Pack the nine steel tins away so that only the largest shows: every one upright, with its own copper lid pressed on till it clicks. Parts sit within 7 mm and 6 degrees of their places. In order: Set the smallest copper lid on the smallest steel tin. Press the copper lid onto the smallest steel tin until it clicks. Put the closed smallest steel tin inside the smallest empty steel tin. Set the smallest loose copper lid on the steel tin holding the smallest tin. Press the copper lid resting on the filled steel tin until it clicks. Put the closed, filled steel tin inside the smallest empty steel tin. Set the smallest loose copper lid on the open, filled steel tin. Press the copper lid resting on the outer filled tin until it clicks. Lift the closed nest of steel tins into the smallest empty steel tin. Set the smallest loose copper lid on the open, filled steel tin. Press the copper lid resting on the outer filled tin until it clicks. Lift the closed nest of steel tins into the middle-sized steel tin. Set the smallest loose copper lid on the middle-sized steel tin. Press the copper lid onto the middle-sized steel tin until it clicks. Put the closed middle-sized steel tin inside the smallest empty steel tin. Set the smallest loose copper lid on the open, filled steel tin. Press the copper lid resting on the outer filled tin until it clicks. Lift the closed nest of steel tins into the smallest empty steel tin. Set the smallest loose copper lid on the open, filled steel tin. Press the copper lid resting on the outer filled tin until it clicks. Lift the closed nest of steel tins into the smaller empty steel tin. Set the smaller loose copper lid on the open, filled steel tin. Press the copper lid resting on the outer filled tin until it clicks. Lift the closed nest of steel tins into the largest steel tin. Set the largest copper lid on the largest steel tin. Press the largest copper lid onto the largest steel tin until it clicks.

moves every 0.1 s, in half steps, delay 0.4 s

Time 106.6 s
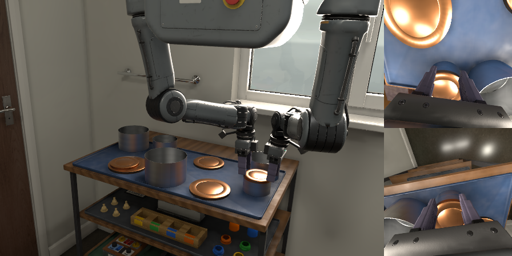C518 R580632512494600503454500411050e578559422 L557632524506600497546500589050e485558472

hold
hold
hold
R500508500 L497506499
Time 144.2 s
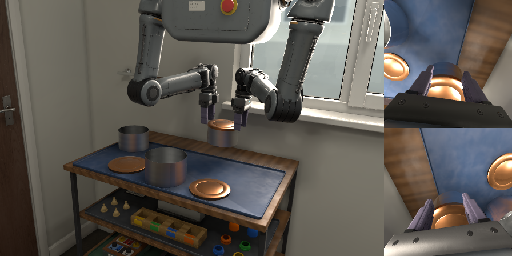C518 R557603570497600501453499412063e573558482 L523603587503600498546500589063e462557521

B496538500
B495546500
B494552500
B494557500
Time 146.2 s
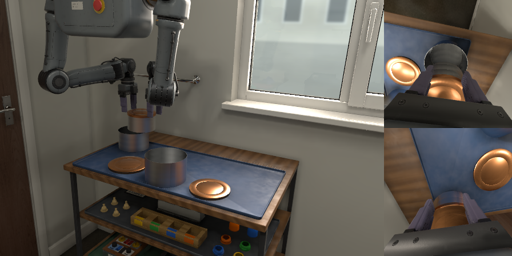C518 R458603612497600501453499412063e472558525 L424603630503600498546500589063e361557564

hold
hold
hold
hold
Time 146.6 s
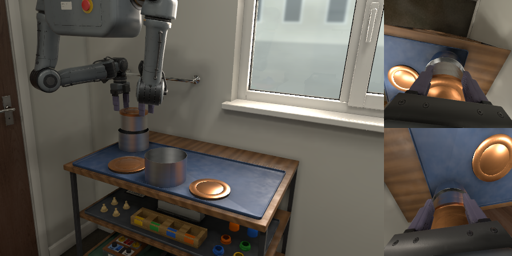C518 R451603615497600501453499412063e467558527 L417603632503600498546500589063e356557566

R474498515505498504500 L515506494495500491500
R470510517505498502500 L511518496496500489500
R474528515 L512534493
R477544513 L516548491
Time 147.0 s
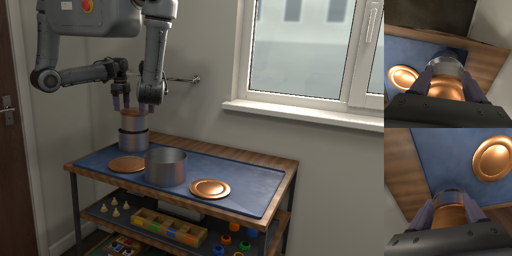C518 R451603615497600501453499412063e467558527 L418603632503600498546500589063e356557566

R479552512 L518558492
R479552512 L518558492
R478544510 L517548490
R479532512 L519536489
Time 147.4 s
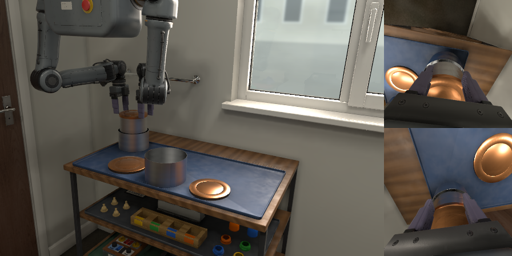C518 R450609615499600500453500412063e471558528 L416609633506600498546499589063e360557562

R480522513 L519524494
R480512513 L519516494
R484502509 L515508494
R491494505 L508500498
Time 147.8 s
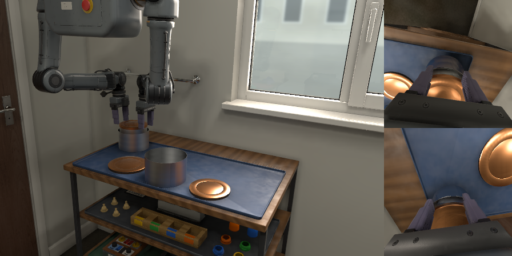C518 R450622615499600500453500412063e475558530 L416622633506600498546499589063e363557560

R502492499 L496496505
R515492494503498505531 L485492511498500497531
R517484490 L485482506
R509474495 L496470500
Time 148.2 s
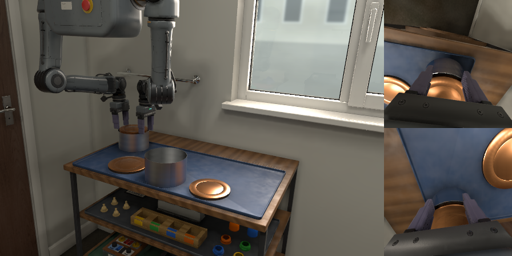C518 R450625615499600501453500412063e475558529 L416626633506600498546499589063e365557559

R508478493 L509472495
R515486489 L516482491
R513492490 L511492491
R505498497
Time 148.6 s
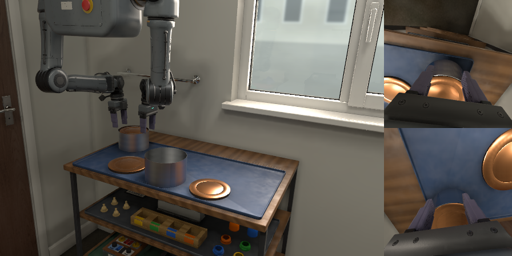C518 R452622614496600502454500411064e474559526 L414623634508600497546499589062e366557558

L500498500
hold
hold
hold
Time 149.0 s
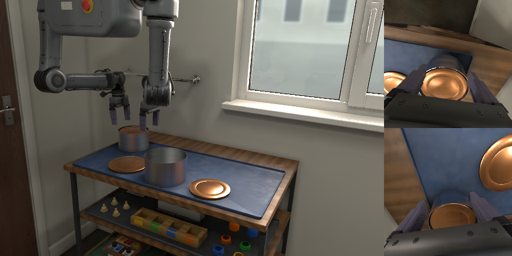C518 R455619613496600503454500411094e473559524 L416619632508600497546499589094e365557558

B500499500
B498495500
B493488500
B488480500
B483471500
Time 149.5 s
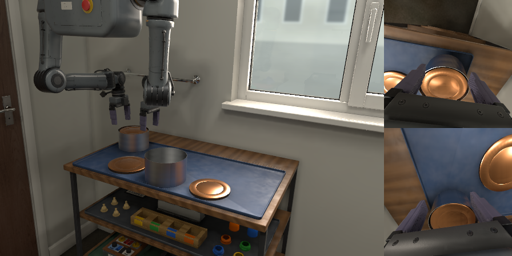C518 R455619613496600503454500411094e473559524 L416619632508600497546499589094e365557558

B479463500
B476457500
B473452500
B471448500
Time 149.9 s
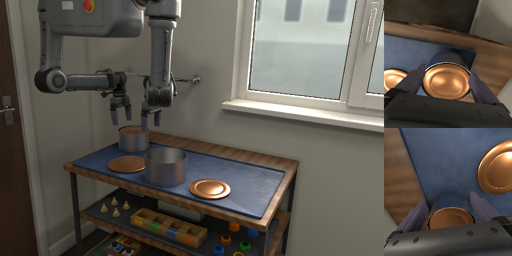C518 R458619607496600503454500411094e478559516 L420619626508600497546499589094e370557550

B469445500
B468443499
B467442499
B468443500
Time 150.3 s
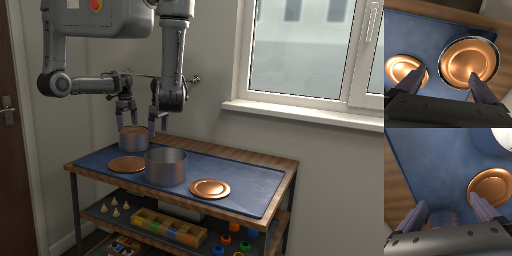C518 R471619587496600502454500411094e491559495 L432619607508600497546499589094e383557529

B469445500
B471448500
B474453500
B477459500
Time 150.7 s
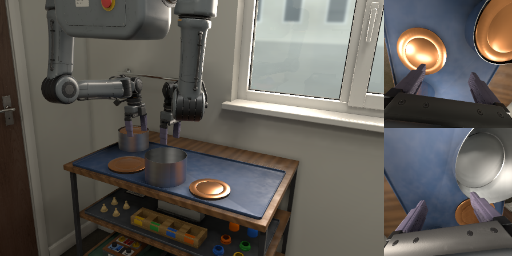C518 R486619562496600502454500411094e507559470 L448619581508600496546499589094e398557504

B480465500
B484472500
B489480500
B494488500
